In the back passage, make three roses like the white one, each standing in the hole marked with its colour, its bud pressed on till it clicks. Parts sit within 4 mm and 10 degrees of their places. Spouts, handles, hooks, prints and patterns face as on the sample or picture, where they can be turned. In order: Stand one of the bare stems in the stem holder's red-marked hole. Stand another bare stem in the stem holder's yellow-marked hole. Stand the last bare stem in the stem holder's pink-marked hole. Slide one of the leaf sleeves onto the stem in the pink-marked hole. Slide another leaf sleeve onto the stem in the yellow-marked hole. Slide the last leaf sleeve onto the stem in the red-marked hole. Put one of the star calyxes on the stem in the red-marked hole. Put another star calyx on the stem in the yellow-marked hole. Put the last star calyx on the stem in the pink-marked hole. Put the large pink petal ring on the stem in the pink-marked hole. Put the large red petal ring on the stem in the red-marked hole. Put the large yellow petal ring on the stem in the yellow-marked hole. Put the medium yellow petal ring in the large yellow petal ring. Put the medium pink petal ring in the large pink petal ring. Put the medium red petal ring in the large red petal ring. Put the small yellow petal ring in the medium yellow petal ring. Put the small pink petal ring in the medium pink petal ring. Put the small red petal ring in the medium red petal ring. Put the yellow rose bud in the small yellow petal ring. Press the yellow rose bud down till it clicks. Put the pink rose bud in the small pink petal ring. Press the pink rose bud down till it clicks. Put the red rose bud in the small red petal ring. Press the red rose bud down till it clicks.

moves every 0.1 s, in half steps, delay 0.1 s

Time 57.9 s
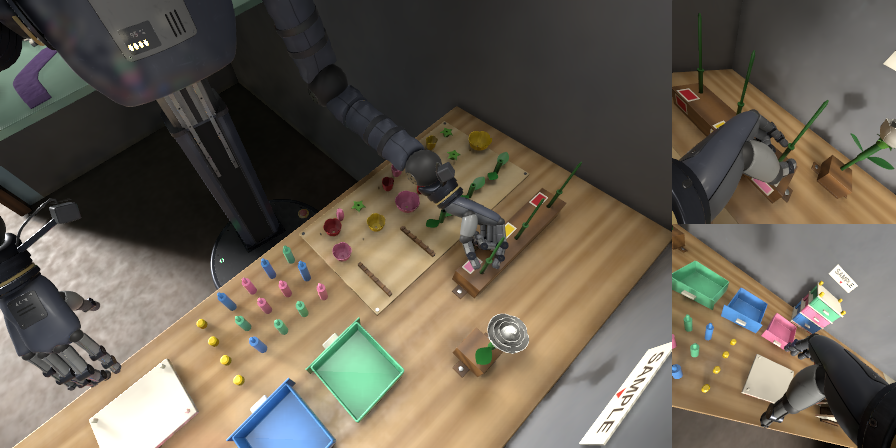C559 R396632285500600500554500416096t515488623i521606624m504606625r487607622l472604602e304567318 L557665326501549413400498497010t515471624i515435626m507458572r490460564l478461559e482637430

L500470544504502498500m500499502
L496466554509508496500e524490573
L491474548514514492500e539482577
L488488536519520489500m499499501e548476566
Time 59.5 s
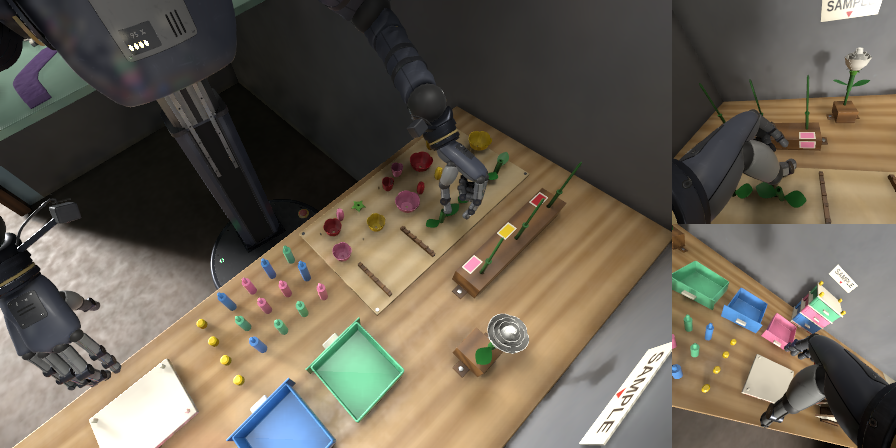C559 R396632285500600500554500416096t515488623i521606624m504606625r487607622l472604602e304567318 L547659352486585450412513545011t515472624i515434626m506457574r490460566l478461560e509616465

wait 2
Lt500504501i500494501m500500504
Lt500517502i501483502m499495523
Lt500530501i504470501m499472544
Lt500534499i506468498m500448545
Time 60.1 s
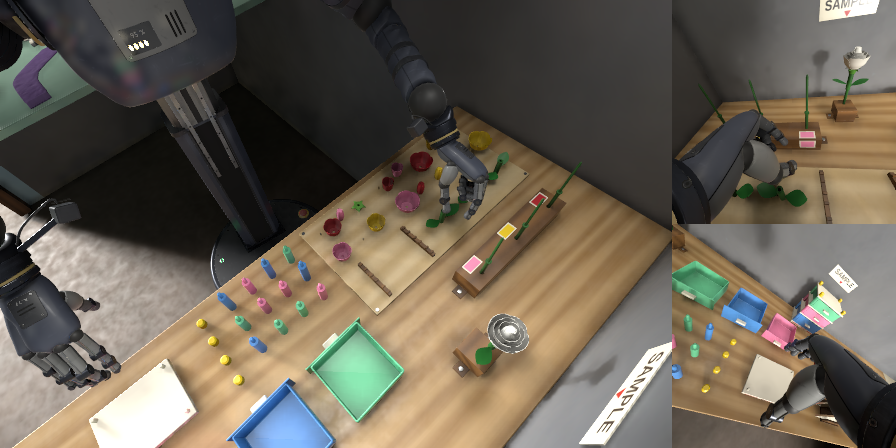C559 R396632285500600500554500416096t515488623i521606624m504606625r487607622l472604602e304567318 L547659352486586450412513546019t515476625i515428627m505457581r490460566l478461560e509615465

Lt500526497i504479497m501448528
Li505489497m501464508
Lm501482500
hold
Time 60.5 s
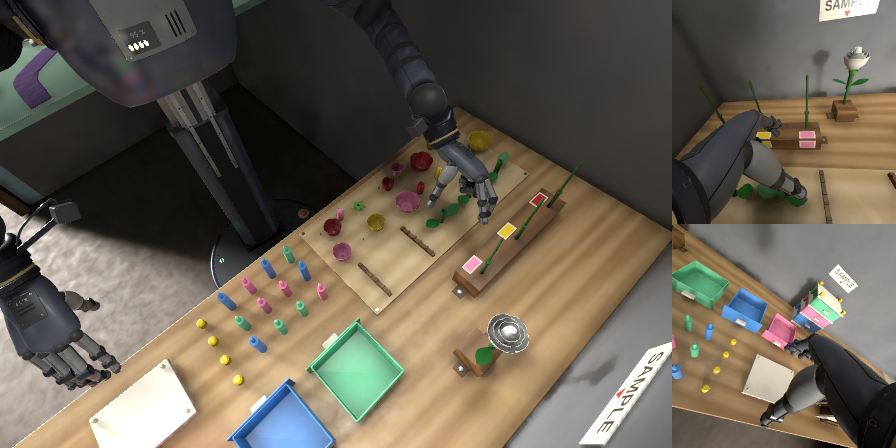C559 R396632285500600500554500416096t515488623i521606624m504606625r487607622l472604602e304567318 L547659352486586450412513546096t515510624i521397625m506402626r490460566l478461560e509615465

hold
hold
hold
L499500503505504496500t500491502i500504501m500504500
L498502505510510493500t500483502i500511501m500512500
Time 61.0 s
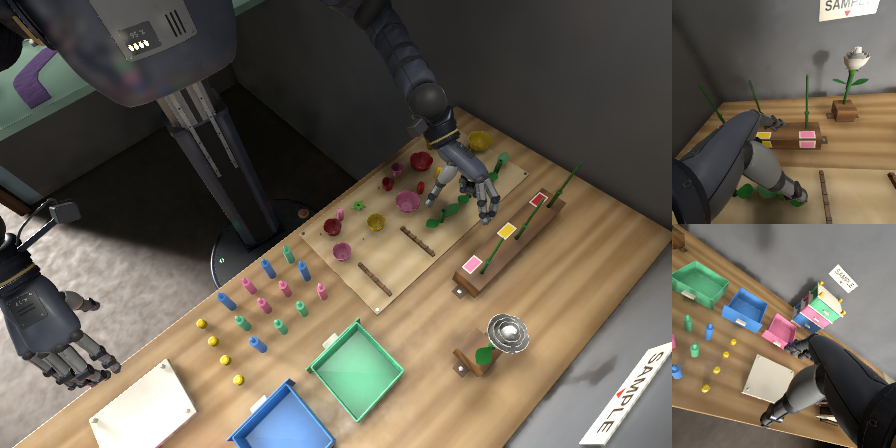C559 R396632285500600500554500416096t515488623i521606624m504606625r487607622l472604602e304567318 L547659352486586450412513546096t515512623i524396625m506394625r490460566l478461560e510615465

L497504508516516491500t500484501i500510500
L496504511521520488500t500489500m500512500
L495504513523522487500t500491500i500506499m500512500
L493506514523522487500t500487500i500510500m500512500
